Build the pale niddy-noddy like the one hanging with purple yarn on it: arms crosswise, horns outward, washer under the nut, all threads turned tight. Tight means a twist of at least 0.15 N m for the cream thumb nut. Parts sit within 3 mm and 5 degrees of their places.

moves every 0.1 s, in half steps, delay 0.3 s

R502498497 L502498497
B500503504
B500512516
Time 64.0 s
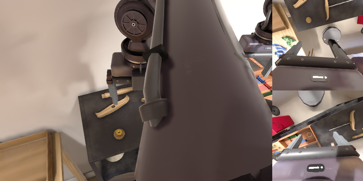C547 R581598355500600500400500499110e642513297 L498586318500600500600500500110e505519243

B500524531
B499534545
R484500495 B498542554
L487504494 B498546560
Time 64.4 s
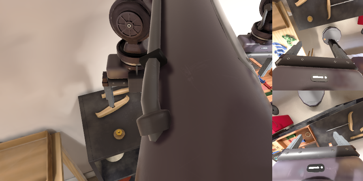C547 R576598354499600500400499496110e639513298 L494585315500600500600500503110e503519241

B498546560
B498542556
B498536548
B498527537
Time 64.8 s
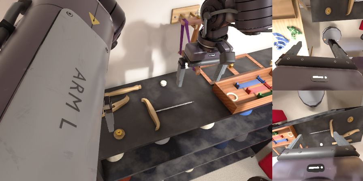C547 R537598346501600500402501479110e613513301 L463586294501600500598499520110e487519224

B499516522
hold
hold
hold
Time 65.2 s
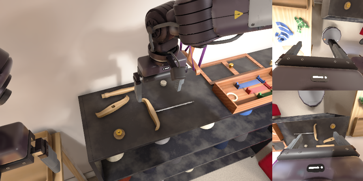C547 R510598334501600500406501466110e589512301 L443586273501600500594499533110e476519205

hold
hold
hold
hold
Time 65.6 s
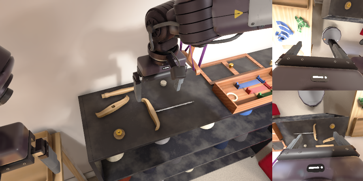C547 R511598336500600500406500466110e587512301 L445585274500600500594500533110e475519204

hold
hold
hold
hold
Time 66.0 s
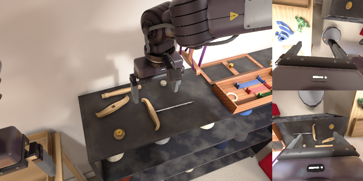C547 R509598334501600500406501466110e586513301 L443586272501600500594499534110e475519204

L499500497
L494502494504500498500
L493506493508500495500
L491508492510500495500
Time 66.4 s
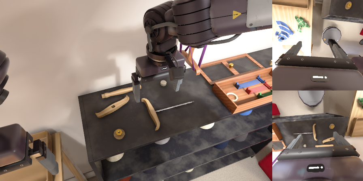C547 R510598335500600500406500466110e587513301 L444585273500600500594500534110e475519204

L486512492511502493500e476530478
L484518492515504491500e471538475
L483526494516504489500e467546473
L483532497519504488500e465552474
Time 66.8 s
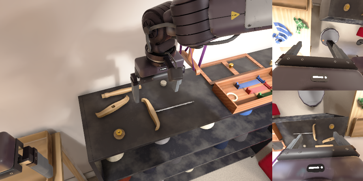C547 R510598335500600500406500466110e587513301 L441587272504600506594494533110e473522201

L485538502520506486500e462560474
L486544508520510486500e458566481
L491552515523514486500e454574486
L498558527523516486500e452580494
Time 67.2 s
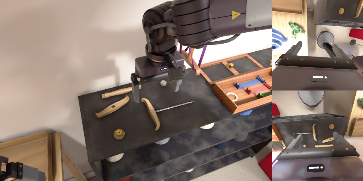C547 R510598335500600500406500466110e587512301 L436594271514597519594481528110e467532194

L505562538522520487500e449582506
L513562548521524489500e449582518
L521562557520526491500e450582528
L529560567519530493500e450576544
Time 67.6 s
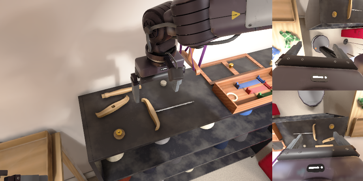C547 R510598335500600500406500466110e587512301 L434606276528590532593467513110e457549190

R504498498 L539556575518534494500e451564557
L544550581516536500500e454558568
L550544582514538504500e457548579
L553536582514540508500e464532586
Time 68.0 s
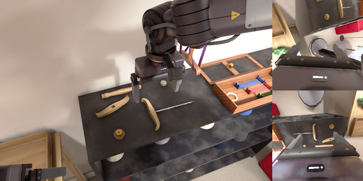C547 R510598335500600500406500466110e587513301 L439620290542583537590459487110e446566196

L552530576512542515500e469518589
Re492504502 L548524571510542518500e475504590
L544518567508542521500e481492592
L535510566508542529500e489472591
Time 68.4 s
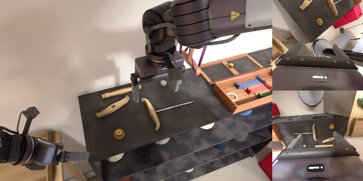C547 R510598335500600500406500466110e587512301 L449630308550581531583466456110e437576213

L525506555506538529500e496464584
L512500545505534531500e504458578
L504498540504532533500e508454568
L493492535502528534500e512452561
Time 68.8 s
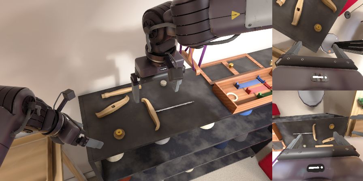C547 R510598335500600500406500466110e587512301 L457634323543588521569483430110e433574232

L487486529502526534500e516450554
L481482524502522532500e518452544
L476480520501518529500e519456538
L475478518500516526500e521456531
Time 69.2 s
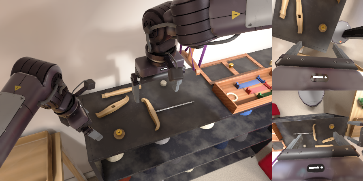C547 R510598335500600500406500466110e587512301 L457633332525596515552500415110e435565246

L476478513500512523500e519460526
L480478509499510521500e516468519
L484482507500508516500e514476516
L488488504500504512500e510484511
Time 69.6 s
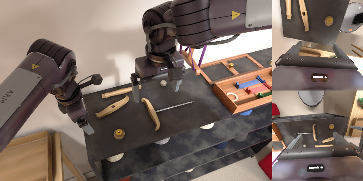C547 R510598335500600500406500466110e587512300 L451629337506599513539510408110e439554254

L495492501e505492508
L501496498501500503500
hold
hold
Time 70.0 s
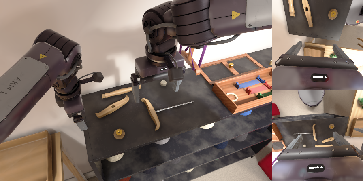C547 R510598335500600500406500466110e587512301 L447626339496599513533513407110e442549256

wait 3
L505496496
hold
hold
L504498498
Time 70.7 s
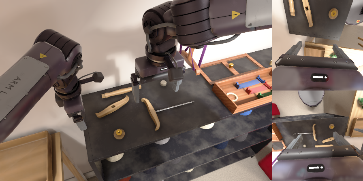C547 R510598335500600500406500466110e587512301 L447626339495599513533514407110e442548256

hold
R503500499500500500460
R506510501502500501460
R508524502505502503460
R512544507510504506500
R516564512514506508460
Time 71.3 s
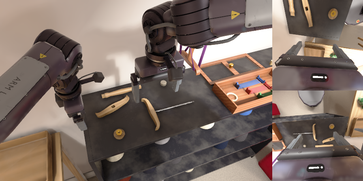C547 R510598335500600500406500466110e587512301 L447626338495599513533514407110e442548256

R519582514516506512460
R520592517518506513462
R522594518519508514500e493526542
R522594518520508513500e489532545
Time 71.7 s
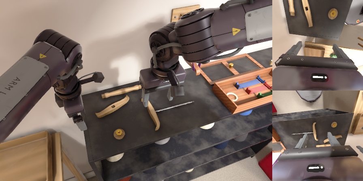C547 R512610337496600508405498469070e588513303 L447626338495599513533514407110e442548256

R519590519519506511500e476532535
R517586518516504512500e473538540
R512572515511504509500e479544546
R507556511507504507500e480540537
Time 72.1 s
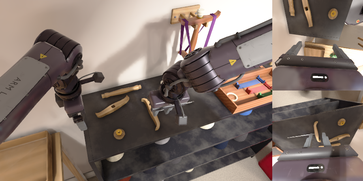C547 R516632341487597523404493474032e587517311 L447626338495599513533514407110e442549256

R504536509e484530526
R501518505e493522519
R502506501e495514511
Re497508505
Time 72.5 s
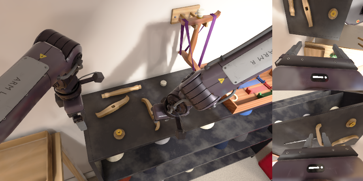C547 R518647345482594530404489476031e583525319 L447626338495599513533514407110e442548256

hold
hold
hold
hold
hold
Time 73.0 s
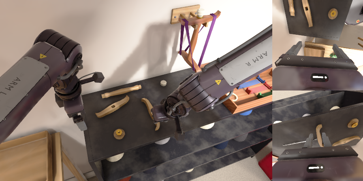C547 R517648345482594530404489476031e582528321 L447626338495599513533514407110e442548256

R504498498
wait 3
R503504499
R499510502
R497520505503500499500
R496526507e486530519
R497528505e495538532
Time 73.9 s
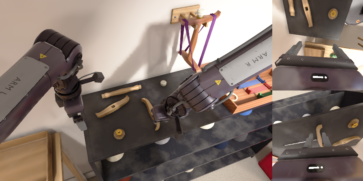C547 R517649345482594530404489476031e582528321 L447626338495599513533514407110e442548256

R496526507
R500518504
R501510503
hold
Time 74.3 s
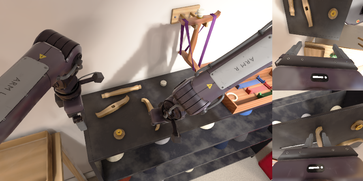C547 R516655347482593531404490476031e580533325 L447626338495599513533514407110e442549256

hold
R504498498500500500468
hold
hold
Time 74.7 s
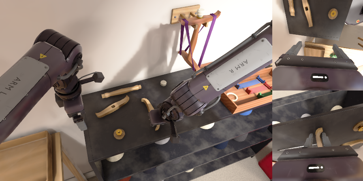C547 R515657348482593531404490476031e579536326 L447626338495599513533514407110e442548256

hold
hold
L504498498
hold
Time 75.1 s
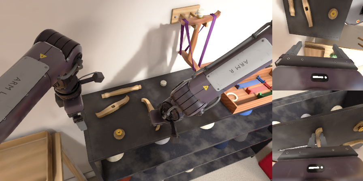C547 R515657348482593531404490476015e579536326 L447626338495599513533514407110e442548256

hold
R502492497 L506500501
R502484497 L507502504500500500460
R503468495497504505500 L511506509500500500460
R506452494495510509500 L514510516500500500460
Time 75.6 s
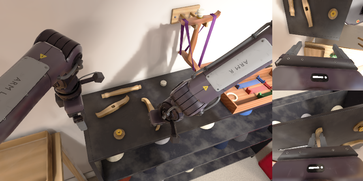C547 R516657348483593532403491476014e578536326 L447626338495599513533514407110e442548256

R507430497490524517500 L520512521
R505414499482540529500 L521514527500500500460
R505406503474554538500 L524516533500500500460
R506406506468562541500 L527518540502500501460
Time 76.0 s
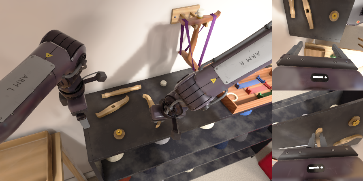C547 R516649347480593529403485482014e583532326 L449628341495599513533514407098e443549259

R508416510462564543500 L528518543502500501472
R511430509458564542500 L527518544
R514446508454564540500 L526516546
R517456510451562538500e589540519 L526514546e535502554
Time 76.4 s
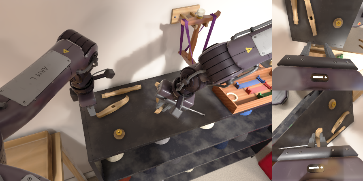C547 R516628348464591522414459529014e604527330 L454632350495599513533514407041e445549267

R523468512446560535500e586548517 L527512547
R528478512442558533500e585558514 L526510549
R532490513441556532500e583566511 L526510549
R536500515437552530500e578570503 L526510549500502500500
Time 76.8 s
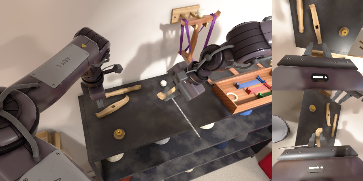C547 R519617351445583512454458578014e627534335 L459636360495599513533514407034e451550277

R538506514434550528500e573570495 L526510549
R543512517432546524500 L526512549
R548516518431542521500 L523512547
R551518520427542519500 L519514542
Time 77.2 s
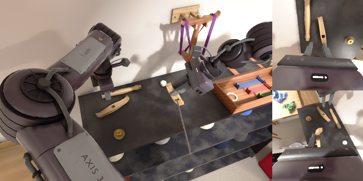C547 R526616354430571502499496600014e646548337 L465639372496599513532513406034e460552288

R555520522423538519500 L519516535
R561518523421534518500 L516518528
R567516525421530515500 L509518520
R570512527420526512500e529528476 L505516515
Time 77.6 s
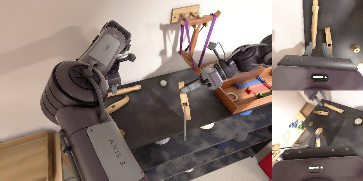C547 R537620359418556492527551582014e661563332 L470642383496599513532513406034e470557298

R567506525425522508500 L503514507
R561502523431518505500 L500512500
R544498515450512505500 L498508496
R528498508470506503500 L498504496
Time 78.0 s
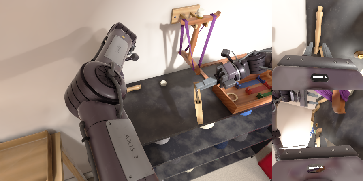C547 R553623365409538482532590530014e671573325 L472646388495599513532514406034e477561304

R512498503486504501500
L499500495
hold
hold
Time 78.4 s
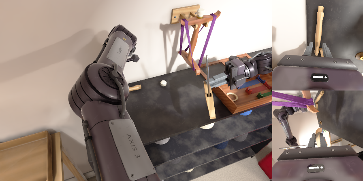C547 R562624369407529478530595496014e674576321 L472648389495599513532514406034e478563304

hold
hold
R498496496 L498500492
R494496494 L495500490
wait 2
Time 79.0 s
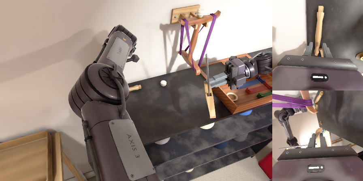C547 R562624369407529478530595495014e674576321 L472648389495599513532514406034e478563304

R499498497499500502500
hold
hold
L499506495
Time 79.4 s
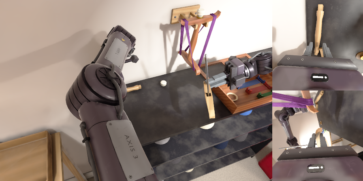C547 R561623369407529478530595496014e674576321 L472648388495599513532514406034e477563304

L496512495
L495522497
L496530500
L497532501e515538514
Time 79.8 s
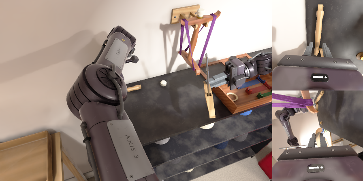C547 R561623369407528478530595495014e674577321 L472648388495599513532514406034e477563304

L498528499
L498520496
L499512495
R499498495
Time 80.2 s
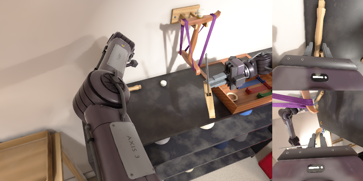C547 R561623369407528478530595495014e674576321 L471655389496599513532514406034e479568305

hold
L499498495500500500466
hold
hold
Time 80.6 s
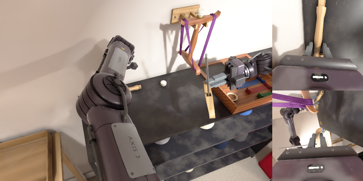C547 R561624369407528478530595495014e674576321 L471658389495599513532514406034e479571306

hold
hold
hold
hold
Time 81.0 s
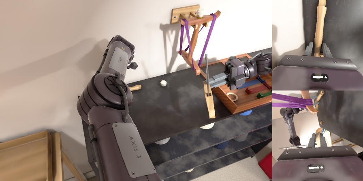C547 R561624369407528478530595495014e674576321 L471658390495599513532514406033e480571306

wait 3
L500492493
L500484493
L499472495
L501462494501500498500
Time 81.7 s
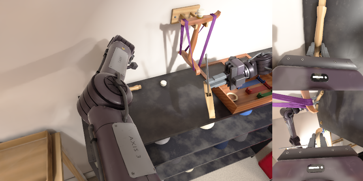C547 R561624369407528478530595495014e674576321 L471658389495599513532514406022e480571306

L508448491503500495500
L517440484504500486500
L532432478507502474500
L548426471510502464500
